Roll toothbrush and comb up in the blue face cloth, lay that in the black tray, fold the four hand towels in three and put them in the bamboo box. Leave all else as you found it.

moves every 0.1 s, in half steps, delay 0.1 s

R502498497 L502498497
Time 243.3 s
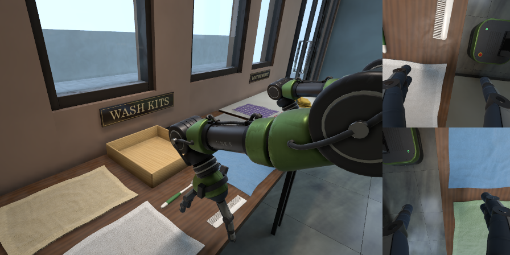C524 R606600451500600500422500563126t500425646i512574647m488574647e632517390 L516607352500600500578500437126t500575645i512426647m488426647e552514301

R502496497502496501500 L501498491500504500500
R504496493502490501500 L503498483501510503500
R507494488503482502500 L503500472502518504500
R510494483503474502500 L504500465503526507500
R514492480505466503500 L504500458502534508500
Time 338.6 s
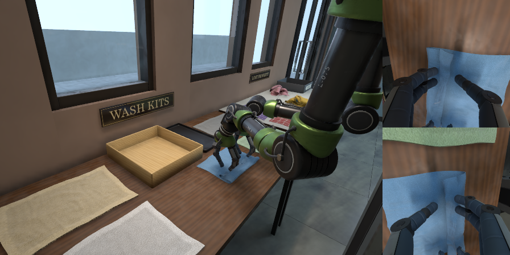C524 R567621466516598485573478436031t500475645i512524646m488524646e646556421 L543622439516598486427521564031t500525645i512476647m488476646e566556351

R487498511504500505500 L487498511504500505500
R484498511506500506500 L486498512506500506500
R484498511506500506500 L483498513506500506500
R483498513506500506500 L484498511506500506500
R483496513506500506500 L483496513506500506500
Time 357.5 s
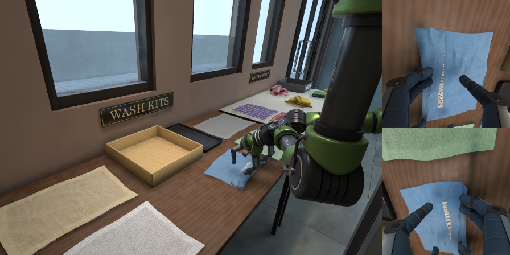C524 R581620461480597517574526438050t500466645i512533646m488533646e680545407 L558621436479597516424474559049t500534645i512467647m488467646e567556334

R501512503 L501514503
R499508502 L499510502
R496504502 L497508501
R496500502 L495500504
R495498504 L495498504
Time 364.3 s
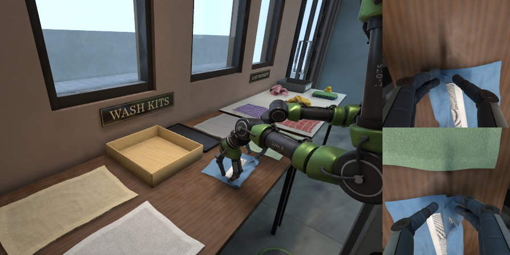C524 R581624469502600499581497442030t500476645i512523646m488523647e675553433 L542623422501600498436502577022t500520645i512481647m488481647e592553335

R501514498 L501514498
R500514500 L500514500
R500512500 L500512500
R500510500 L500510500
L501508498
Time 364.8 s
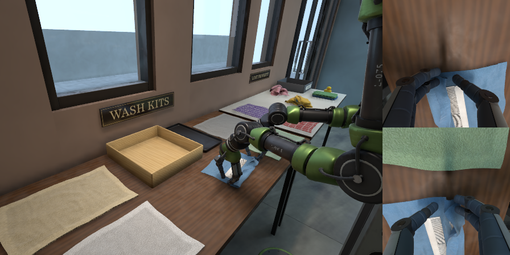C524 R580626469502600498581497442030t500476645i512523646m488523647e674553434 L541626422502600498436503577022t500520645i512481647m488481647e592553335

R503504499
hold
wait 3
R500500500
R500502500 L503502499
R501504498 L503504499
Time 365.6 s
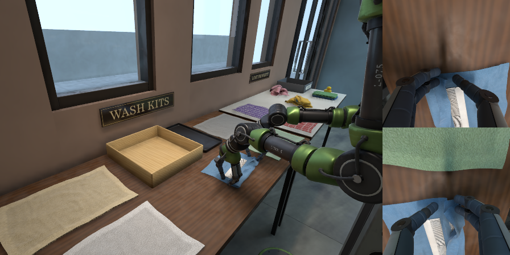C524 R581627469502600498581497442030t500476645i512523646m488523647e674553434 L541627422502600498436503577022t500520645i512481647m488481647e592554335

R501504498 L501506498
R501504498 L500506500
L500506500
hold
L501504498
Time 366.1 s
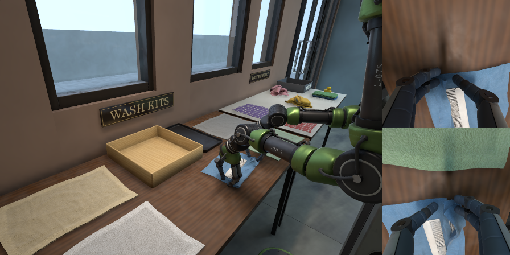C524 R581628469502600498581497442029t500476645i512523646m488523646e674553434 L542628422502600498436503577022t500520645i512481647m488481646e592554335

R500502500
R500504500
L501502498
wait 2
R501502498t500494500i500505500m500506500 Lt500505501i500496500m500495501
Rt500484500i500513500m500516500 L501504498500498500500t500516500i500487500m500485500
R504502498t500474500i500520501m500526500 L502504497500496500500t500526499i500480500m500473500
R507502497t500475499i500516500m500527499 L503502495501496503500t500527498m500472499
R509502496502502501500t500480499m500522499 L505502496501496503500t500523498m500476498
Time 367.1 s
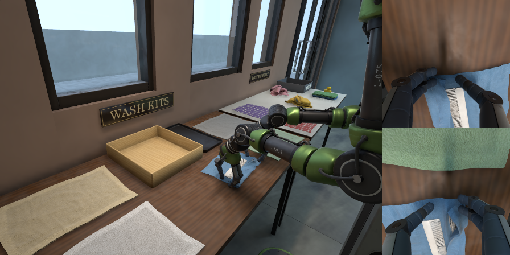C524 R581628469502600498581498442052t500464645i512533647m488534646e674553434 L542628422502600498435502576042t500530645i512471647m488471646e592554335

R508502495t500487498m500506499 L505502496500496500500m500484499
R507500497t500494499i500502500m500495501 L505502496500496500500t500497501m500491499
R507500497t500501500m500491501 L505502496t500491502m500497500
R508500495t500509501 L505502496t500490502m500502501
R508502495t500511502 L506502494500498500500t500489500i500508499m500509501
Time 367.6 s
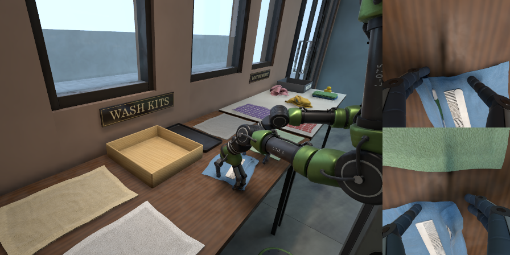C524 R582628468501600499581498441084t500444644i512543647m488547646e676553433 L542628422501600499433502574076t500547645i512461647m488448645e592553334

R508502495t500509501 L504504493t500479497i500518497m500521500
R508504495t500507501 L504504493500496500500t500468492i500527494m500530497
R508504495t500506501 L503504495t500474493i500522495m500526497
R508504495 L505502496t500486497i500514498m500518498
R508504495t500505500 L505500496500498500500t500523506i500478504m500488503
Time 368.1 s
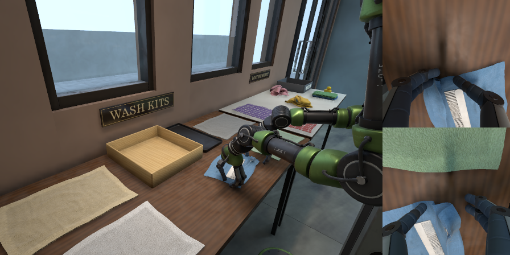C524 R583628467501600499581499441072t500454645i512543647m488544647e677552433 L543628421501600499432502573021t500517640i512484642m488473644e592553333

Lt500528507i500473505m500479504
R507504497 Lm500475504
Lt500512501m500480502
Lt500507500m500485500
R503504499t500501500 Lt500504500
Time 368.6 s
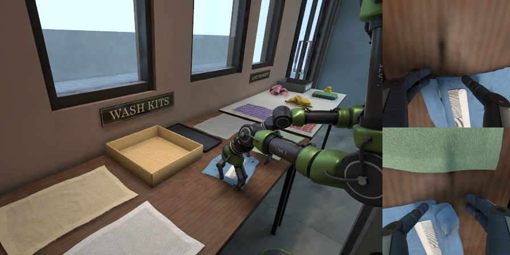C524 R584628467500600500581499441069t500457645i512543647m488544647e678552433 L544628420501600499431502573062t500540646i512462647m488459647e592553333

Lm500493500
Lm500497500
Rt500500501 Lt500501500m500501500
Lm500502500
R500500500500500500500t500504501i500497500m500497500 Lm500504500
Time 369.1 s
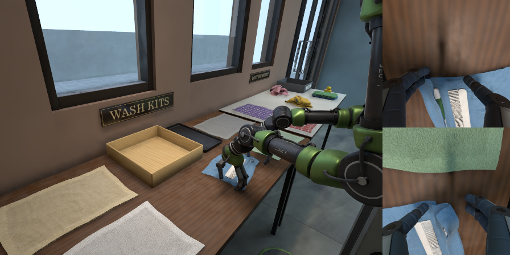C524 R584628467500600500581499441069t500457645i512543647m488544647e678552433 L544628420501600499431502573069t500542645i512460647m488452647e592553332

R501498498t500512500i500488500m500488500 Lm500505501
R503496499499500497500m500488500 Lm500506501
R503490499t500512500i500488500m500488500 Lt500499500m500507501
R500484500t500506500i500489500m500488500 Lm500508500
R500482500t500506500i500495500m500495500 Lm500508500
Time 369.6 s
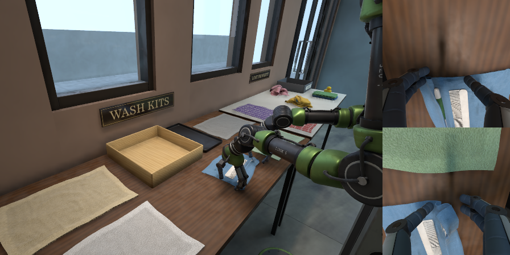C524 R584627467501600499581499441044t500470646i512531647m488531647e678552433 L544628420501600499431502573068t500542645i512460647m488455647e592553332

R500482500t500504500i500495500m500495500 Lm500508500
R499484502t500507498i500496499m500496499 Lt500498500m500507500
R496486502t500502500i500497500m500497500 Lm500506500
R493490503501498498500
R492494505
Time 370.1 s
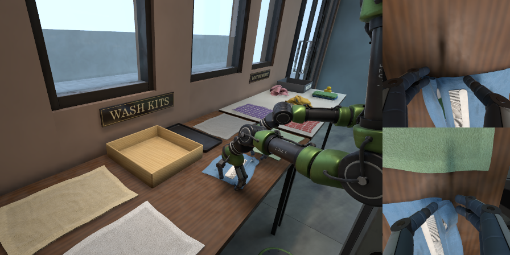C524 R584624467501600499581499441031t500476645i512524646m488524646e678552433 L544628420501600499431502573063t500541645i512460647m488461647e592553333

R492496505503496499500t500499500
R492498505
R492498505503496499500 Lm500502500
R491498507
R491498507503498499500 Lm500501500
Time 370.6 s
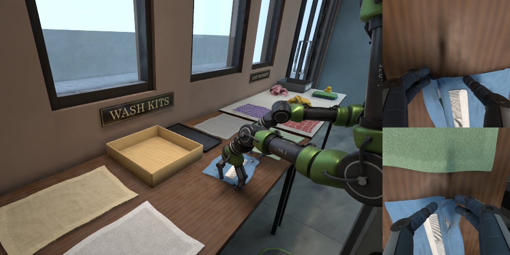C524 R582623468502600501582499443032t500475646i512524647m488524647e677552433 L544628420501600499431502573062t500541645i512460647m488462646e592553332

R492498505503498499500
R495500504 Lt500499501
R496500502 Lm500500501
hold
hold
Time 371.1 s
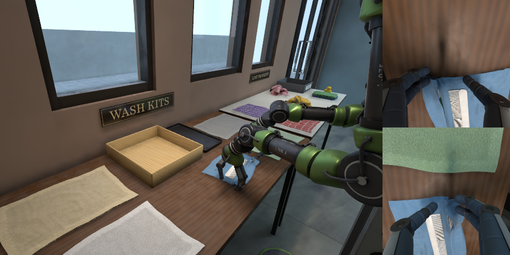C524 R581623469503600502583499444032t500475645i512524647m488524647e675553434 L544628420501600499431502573062t500540646i512460647m488462646e592553332

Lm500499500
hold
Lt500500499
hold
R500502500
R500504500
R500508500502498501500 Lt500501500m500498501
R500512500
R501516498
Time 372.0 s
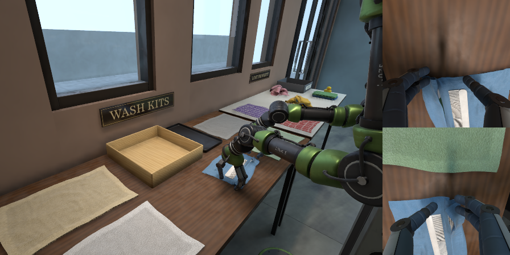C524 R580624470502600503583500444032t500475645i512524647m488524647e675553434 L544628420501600499431502573063t500541645i512460647m488461646e592553333

R500516500
R500514500
R500510500 Lm500497500
hold
hold
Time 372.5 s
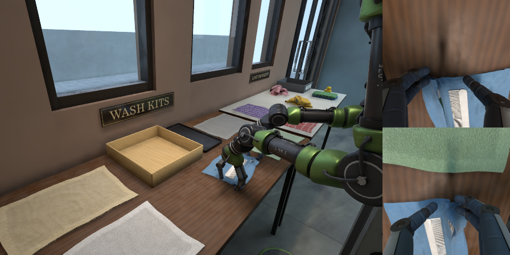C524 R581627470502600503583500445032t500475645i512524647m488524647e675553434 L544628420502600499431502573063t500541645i512460647m488461647e592553333

Lt500500501
Lm500497501
hold
R500500500
R500502500
Lt500501500
R500504500
R500504500 Lm500499500
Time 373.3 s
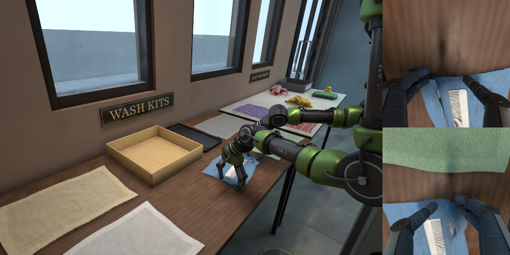C524 R580627470502600503583500445032t500475645i512524647m488524647e674553434 L544628420501600499431501573064t500541646i512460647m488459647e592553332

R500504500
R501504498 Lt500501499
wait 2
R500502500
hold
Rm500501501
hold
Lt500500501m500499501
Lt500499501
hold
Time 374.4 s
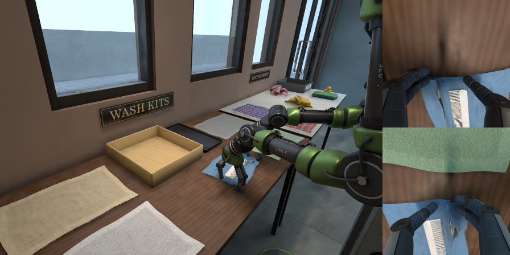C524 R580628470502600503583500445032t500475645i512524647m488524646e674553434 L544628420501600499431502573064t500541646i512460647m488460647e592553333

hold
hold
hold
hold
hold
Rm500501501
hold
hold
Lt500500499
hold
hold
hold
Rm500501500
Lt500500501m500499500
hold
hold
hold
Rm500501501
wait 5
Lt500500499m500500501
Lm500500501
hold
Lm500499500
Lt500500501
hold
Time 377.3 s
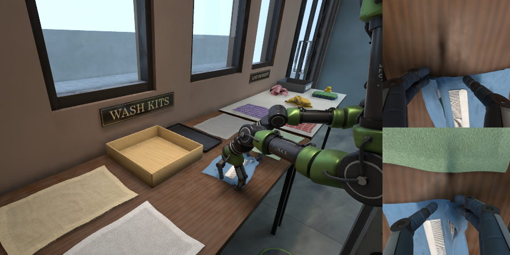C524 R580628470502600503583500445032t500475645i512524647m488524646e674553434 L544628420502600499431502573063t500541645i512460647m488460646e592553333

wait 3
Rm500501501
hold
Lm500500501
Lt500501500
Rt500494500i500506500m500507501
R504504498t500486500i500514500m500518501
Rt500482500i500518500m500526500
R508504495m500527499
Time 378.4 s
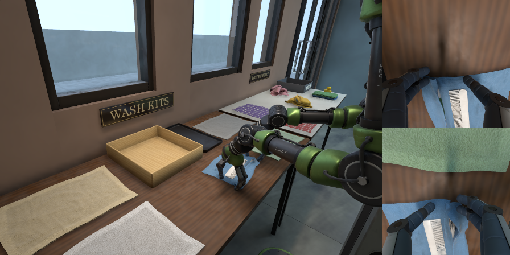C524 R580628469502600503583500445047t500467646i512531647m488530647e674553434 L544628420501600499431502573063t500541646i512460647m488460647e592553332

R509504496m500523498
R509502496m500515498
R508502495i500502500 Lt500500499
R507502497501502503500m500507499 Lm500499500
R505502496t500506500i500495500m500493502
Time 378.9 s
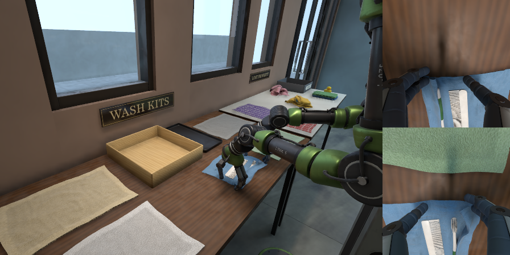C524 R582628469502600503583500444076t500456646i512542647m488557645e676553434 L544628420502600499431502573063t500541645i512460647m488460647e592553333

R505502496t500514499i500489499m500484502
R506502494500502500500t500522496i500483498m500476501 Lt500500501
R508504495t500519496i500484498m500478500
Rt500494501i500504500m500491500
R504504498t500481502i500515501m500503500
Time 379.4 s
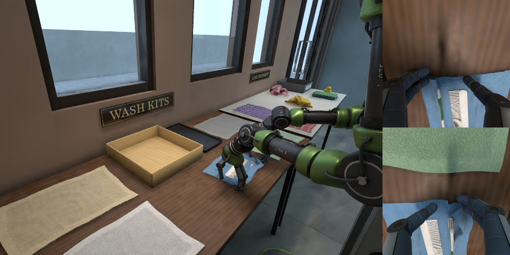C524 R583628468502600503582500443038t500477642i512526645m488537646e677552434 L544628420501600499431502572063t500541645i512460647m488460646e592553333

R504502498t500480503m500507501
Rt500489501m500508501
Rt500495500m500508501
R503504499t500499500m500507501
hold
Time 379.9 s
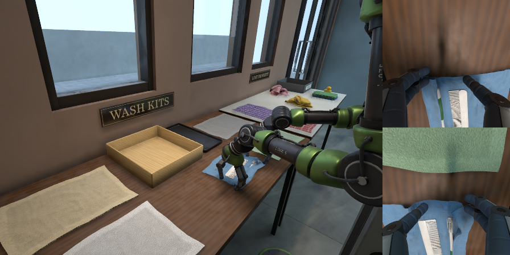C524 R583628467501600503582500443069t500456646i512543646m488542646e678552434 L544628420501600499431502573063t500541646i512460647m488460646e592553332

Rm500505500
hold
Lm500500501
hold
Rt500492500i500508500m500511500 Lt500509499i500492500m500492500
R505504499501502498500t500484500i500516500m500521499 L502504497497500501500t500519499i500484500m500481500
R508502498t500475499i500521500m500532497 L503504495496500502500t500531498i500477500m500469498
R508502498t500474499i500524500m500532496 L506502494t500537495i500476500m500460495
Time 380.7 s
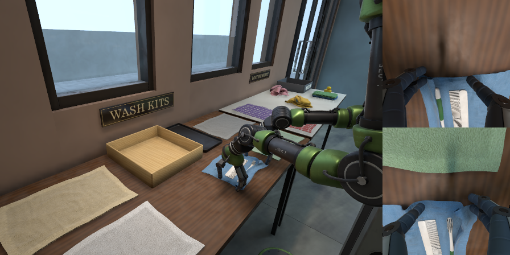C524 R584628467502600503582500443092t500446646i512553647m488557646e678552434 L544628420501600498431502572084t500552645i512451647m488452647e592553333

R507502497500502500500t500478498m500522496 L506502494497500505500t500529495i500484500m500466493
R507502497t500483497m500502501 L505500496t500519495i500488500m500485497
R507502497m500492504 L505502496498498503500t500500501i500494500m500504502
R507500497t500501500m500490504 L505502496t500491504m500511504
R507500497t500507502 L505504496t500489505m500509504
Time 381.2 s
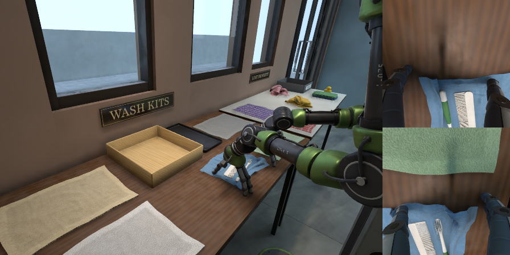C524 R585629467502600503581500442126t500417642i512573647m488577645e679552434 L545629419499600496431502572126t500584641i512427647m488420644e591553332

R507502497501502498500t500508503 L505504496t500493503
R505504496 L506504494498498499500t500494502m500502501
R505504496t500504501 L505504491t500494502
R507504497 L505504491t500493503
R507504497 L505504491t500493503
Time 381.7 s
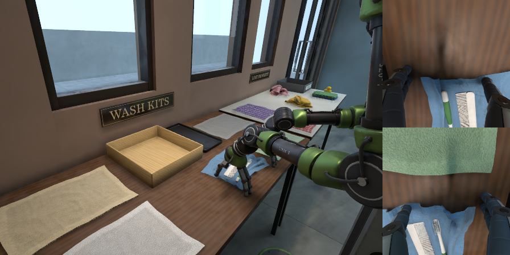C524 R586629466503600503581500441126t500424645i512573647m488573647e680552434 L546629418498600497430501571126t500577644i512427647m488427647e591552331

R508502495t500504502 L507504492
R508502495498502499500 L507504492498498499500
R508502495t500504502 L507504492t500494503
R507504497 L507504492t500494502
R507504497t500504502 L507504492t500494502
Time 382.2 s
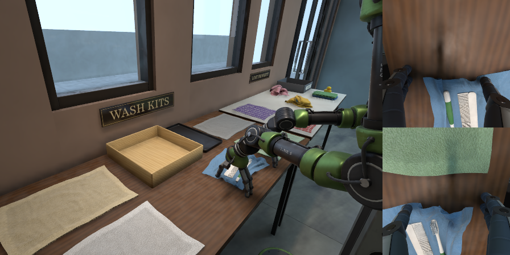C524 R587629466502600503580500441126t500425645i512573647m488573647e681551434 L546628417498600497429500571126t500575646i512427647m488427647e591552329

R507504497 L505506491
R508502495 L505504491
R508502495t500505502m500500499 L505504491497498498500
R509504496 L507504492
L506504494t500496502
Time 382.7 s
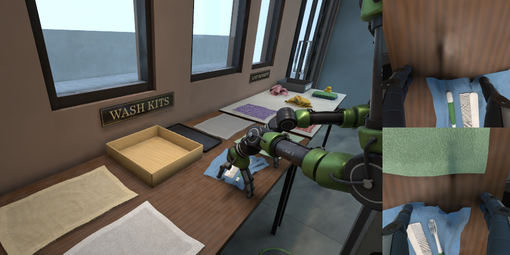C524 R588629465502600503580500441126t500426646i512573647m488573647e682551434 L547628416497600497429500570126t500573646i512427647m488427647e592551328

R507504497m500501500 L506504494
Lt500497502
Lt500496501
L502504497t500496501
Rt500503501
hold
R503500499t500508500i500492500m500492500 L501500498t500492500i500507500m500508500
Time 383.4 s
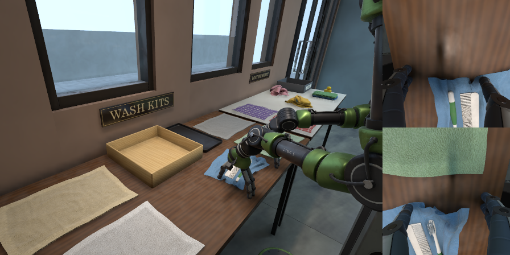C524 R589629465502600503580500441126t500426646i512573647m488574646e683551434 L548628416497600497429500570126t500574646i512427647m488427647e592551327

R503496499t500512500i500488500m500487500 L501496498t500488500i500511500m500512500
R503488499i500489500m500488500 L501490498t500488500i500510500m500511500
R501482498t500511500i500489500m500489500 L501482498t500489500i500510499m500511500
R500476500t500511500i500489500m500488500 L501476498t500489500i500510500m500511500
R501474498t500511500i500489500m500488500 L501474498t500489500i500510500m500511500
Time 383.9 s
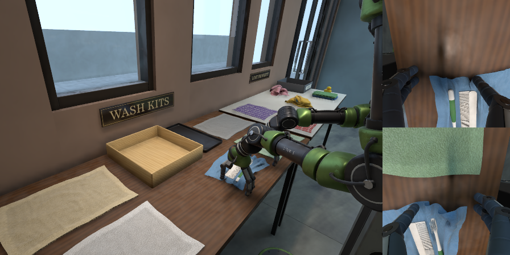C524 R589626465503600503580499441098t500442646i512557647m488557647e683550433 L548626416498600496429502570097t500558646i512442647m488444647e592551327

R501474498500502500500t500511500i500489500m500488500 L501474498500498500500t500489500i500511500m500511500
R502474497500504500500t500511500i500489500m500488500 L504476498501496498500t500489500i500510500m500511500
R505478496500508500500t500510500i500490500m500495500 L505478496501492498500t500491500i500510500m500510500
R506482494499510502500t500504500i500496500m500495500 L505482496501488498500t500496500i500504500m500504500
R508486495499512502500t500504500i500496500m500497500 L506484494500486500500t500497500i500504500m500503500
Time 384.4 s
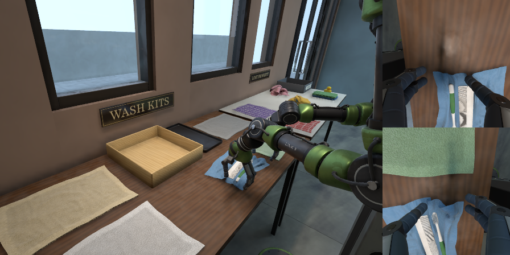C524 R589621464503600502579499438070t500456646i512543647m488543647e684550434 L549621415499600496427502568070t500544646i512455647m488457647e592551326

R508486495499512502500t500510498i500493499m500491499 L508486495502486501500i500501500
R509488493497512501500t500502500i500498500m500498500 L509488493503486499500t500490499i500507499m500508499
R509488493497512501500 L509488493503484499500t500498500i500501500m500501500
R509488493500514500500 L510490492501484498500t500501500i500502500
R509488493500514500500t500498500 L510490492500484500500
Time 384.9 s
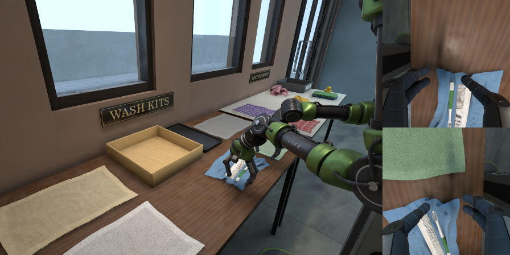C524 R591618463502600501572499431062t500460646i512539647m488539647e686549434 L550618414500600498419501559060t500538645i512460647m488462647e591550324

R509488493500514500500 L509490493500486500500
R509488493497512501500 L507488492500486500500
R509488493499512502500 L509488493501486498500
R509488493499512502500 L507488492501484498500
R509490493499512502500 L509490493503484499500
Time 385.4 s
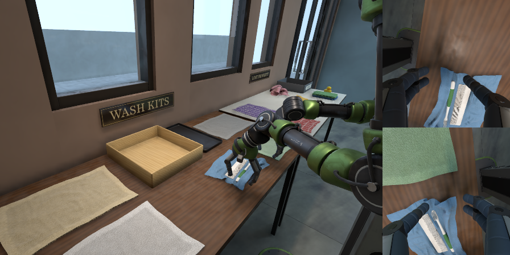C524 R593616462501600500565499424064t500458646i512540647m488540647e688549435 L552616412501600498413502550065t500541646i512459647m488460647e590550322

R508490495497512501500 L508490495503486499500
R508492495500510500500 L508492495500488500500
R505492496500508500500 L505492496500492500500
R505494496 L504494498500494500500
hold
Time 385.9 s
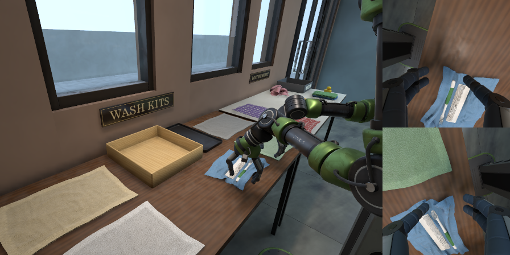C524 R594614460501600499559499419064t500458646i512540647m488540647e689548436 L553614411501600499409501541065t500541646i512459647m488460647e589549321

L501498498
hold
hold
R489500498t500503500i500497500m500497500 L503502499t500497500i500503500m500503500
R478500498502498501500t500512500i500488500m500488500 L504504498499502497500t500495500i500505500m500505500
R464500497501496503500 L507506497499504497500
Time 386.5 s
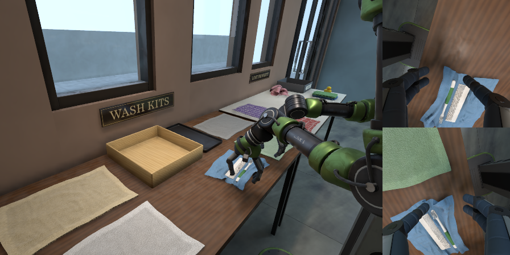C524 R594614460501600499559499419062t500460646i512539647m488539647e689548437 L554614411501600499409502540063t500540646i512461647m488461647e589549321

R457500498502494504500t500512500i500488500m500488500 L507506497499506497500t500495500i500505500m500505500
R449500495502492504500t500509500i500492500m500492500 L508506498499508497500t500496499i500503499m500503499
R445500495504490505500t500508498i500493498m500494499 L509506496498508496500t500487497i500510498m500510498
R440502495504490505500t500503500i500496500m500497500 L509508496498510496500t500495499i500504499m500504499
R440500495504490505500t500506499i500495499m500496499 L509508496498510496500t500502501i500500501m500500501
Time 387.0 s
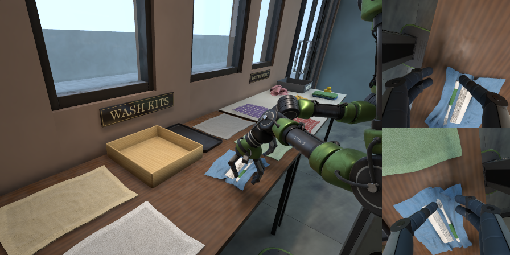C524 R583614460498600501563502423031t500476645i512524646m488524646e682551439 L555615411504600498411504545044t500530644i512469646m488469646e589549320

R439500494502490504500t500515495i500488497m500488497 L509508496498508496500i500497501
R439502494502490504500t500502500i500498500m500498500 L510508494498508496500m500497501
R438504495504490505500t500511497i500491498m500491498 L510508494498508496500
R439506494504492505500t500493503i500504502m500503502 L512508496498510496500
R439506494504494505500t500495502 L511508497498508496500
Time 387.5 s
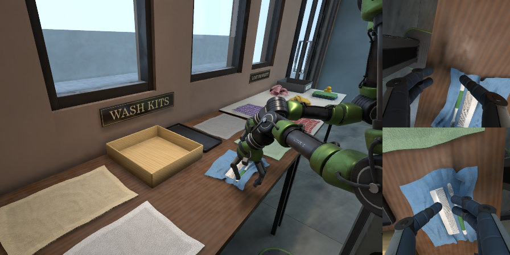C524 R568615458495600504569507428012t500486643i512515645m488516645e669555440 L558617410507600496415508551050t500534646i512467647m488467647e589549320

R440508492504494505500 L511508497499508497500
R440510492 L509508496499508497500
R440512492502494504500 L509508496498510496500
R440510492502494504500 L509508496498510496500
R441510493504494505500 L510510499498508496500
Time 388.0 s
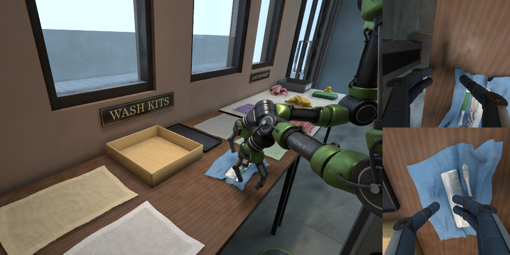C524 R554617457492599506572510431024t500479645i512520647m488520647e658556441 L560619409509599493419511557050t500534646i512467647m488467647e590549320

R440510492504496505500 L508512498499506497500
R441512493504496505500 L507516497
R446514493504496505500 L504518498500502500500
R452518495504494505500 L504520498
R465524496 L503520499
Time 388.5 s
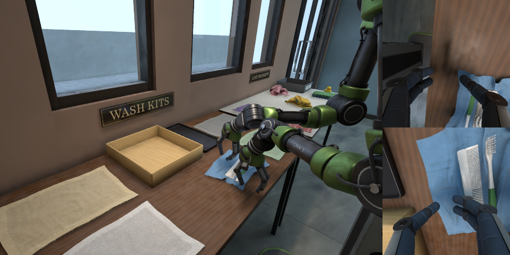C524 R543620456489599509574514434024t500479645i512520647m488520647e648556441 L561622408510599493420512559050t500534646i512467647m488467647e590549320

R476530497 L503518499
R489530498 L502516501
R497528498 L503512499
R501520498 L503508499
hold
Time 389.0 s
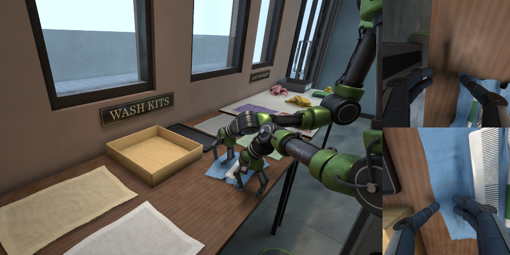C524 R538626455488599510575515435024t500479645i512520647m488520647e643556441 L561626408510599493420512559050t500534646i512467647m488467647e589549320

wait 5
Lt500499500
R502498501
Lt500499499
Lt500500499
R503498499
Lt500501500
hold
R503500499 L502500501
L502502501
hold
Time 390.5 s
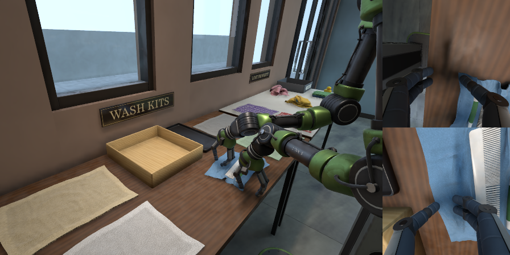C524 R538627455488599510574515435024t500479645i512520647m488520647e643556441 L561627408510599493420512559050t500534645i512467647m488467647e589549320

R500500500 L501502498
L501502498
R500500500
L503502499t500500501
hold
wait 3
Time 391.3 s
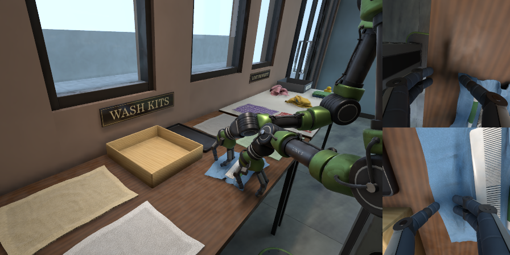C524 R538627455488599510574515435024t500479645i512520647m488520647e642556441 L561627409509599493420512559049t500534646i512467647m488467647e589549320

R503502499
Lt500501500
R502504501
R500504500
R499504502 L504500498
R498502503i500501500m500501500 L507500492
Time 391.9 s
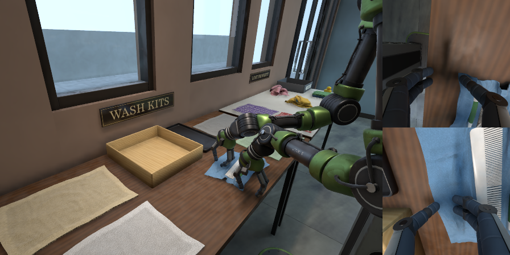C524 R538628455488599510574516435024t500479645i512520646m488520647e642556441 L561627409509599493420511559050t500534645i512467647m488467647e589549320

R497502505 L511502490
R494500506 L512502488
R494500506 L512500491
R493500508m500501500 L512498491
R493500508 L512498491
